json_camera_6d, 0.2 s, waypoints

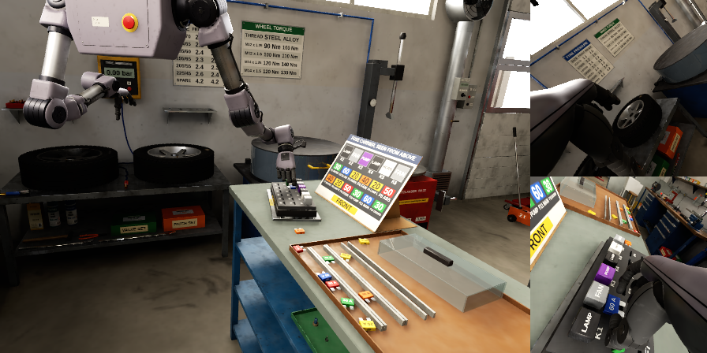R 110 35 1411, 9 95 29, -6 29 -95, 19, tips 15 23 108, 23 70 109, 5 44 74, -11 40 66, -27 38 59. L -627 -298 1522, -4 70 72, -28 68 -68, 96, tips 15 12 123, 26 -105 124, 5 -106 125, -16 -106 122, -40 -102 103. Base. Camera 508, 5 -95 -29
{"right": {"position": [0.110, 0.035, 1.411], "rotation": [0.995, -0.067, -0.078, -0.055, 0.295, -0.954], "gripper": 0.019, "thumb": [0.015, 0.023, 0.108], "index": [0.023, 0.070, 0.109], "middle": [0.005, 0.044, 0.074], "ring": [-0.011, 0.040, 0.066], "little": [-0.027, 0.038, 0.059]}, "left": {"position": [-0.627, -0.298, 1.522], "rotation": [0.959, 0.229, -0.165, -0.278, 0.681, -0.678], "gripper": 0.096, "thumb": [0.015, 0.012, 0.123], "index": [0.026, -0.105, 0.124], "middle": [0.005, -0.106, 0.125], "ring": [-0.016, -0.106, 0.122], "little": [-0.040, -0.102, 0.103]}, "base": [0.000, 0.000, 0.000]}

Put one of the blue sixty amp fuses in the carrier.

{"right": {"position": [0.117, 0.048, 1.411], "rotation": [0.995, -0.068, -0.077, -0.054, 0.293, -0.954], "gripper": 0.019, "thumb": [0.016, 0.023, 0.108], "index": [0.023, 0.070, 0.109], "middle": [0.005, 0.044, 0.074], "ring": [-0.011, 0.040, 0.066], "little": [-0.027, 0.037, 0.060]}, "left": {"position": [-0.627, -0.297, 1.521], "rotation": [0.959, 0.229, -0.165, -0.278, 0.680, -0.679], "gripper": 0.096, "thumb": [0.015, 0.012, 0.123], "index": [0.026, -0.105, 0.124], "middle": [0.005, -0.106, 0.125], "ring": [-0.016, -0.106, 0.122], "little": [-0.040, -0.102, 0.103]}, "base": [0.000, 0.000, 0.000]}
